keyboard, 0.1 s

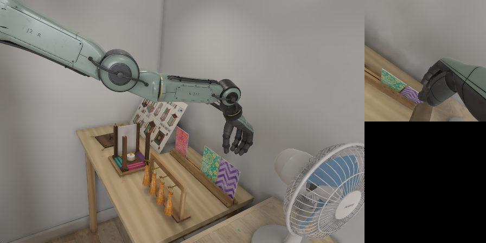R 237 433 806, -9 99 -5, 83 10 55, 22, tips 19 36 149, 27 76 150, 5 76 150, -16 77 145. Base. Camera 660, 4 39 92, 99 -10 0

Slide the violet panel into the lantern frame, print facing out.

> f10 x1
